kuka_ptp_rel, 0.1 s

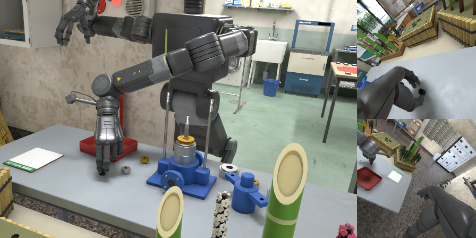R joints 115 96 -71 140 -86 91 -136, 292 -340 323, 0 0 -100, 100 0 0, 96, tips 15 -12 123, 21 106 124, 4 106 125, -13 107 122, -28 104 102. L joints 91 4 -115 72 62 -82 121, 563 40 32, 0 0 -100, -72 -69 0, 28, tips 15 -26 124, 23 -68 125, 6 -68 125, -10 -40 66, -21 -39 59. Torso joints 276. Base. Camera 1184 612 455, -83 -45 -31, -50 86 7

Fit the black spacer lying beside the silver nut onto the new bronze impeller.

L: PTP_REL {A1 -0.13, A2 -0.28, A3 -0.67, A4 -0.33, A5 0.18, A6 0.58, A7 0.28}
L: GRIP(27.9)
